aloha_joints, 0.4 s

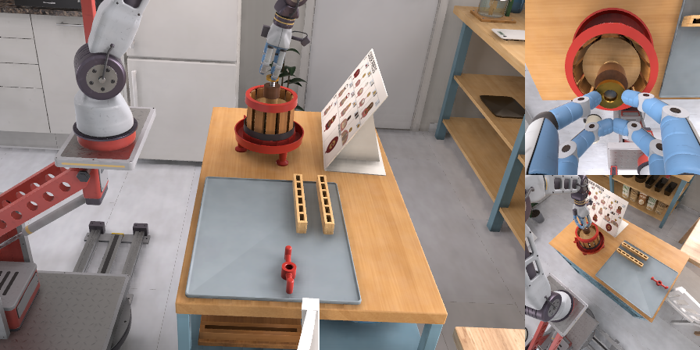R joints -20 23 101 6 67 107, 681 188 272, -22 2 -98, 1 -100 -2, 23, tips 18 -20 145, 18 19 145, -18 5 141, -18 -4 140. Torso joints 503. Base. Camera 645 -1350 859, 2 85 -53, 100 1 5
[-0.349, 0.407, 1.766, 0.099, 1.170, 1.859, 0.19, 0.018, -0.020, 0.145, 0.018, 0.019, 0.145, -0.018, 0.005, 0.141, -0.018, -0.004, 0.140, 0.503, 0.000, 0.000, 0.000]

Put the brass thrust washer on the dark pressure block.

[-0.349, 0.425, 1.784, 0.100, 1.134, 1.855, 0.06, 0.018, 0.007, 0.130, 0.018, -0.021, 0.121, -0.018, -0.020, 0.123, -0.018, 0.021, 0.122, 0.503, 0.000, 0.000, 0.000]
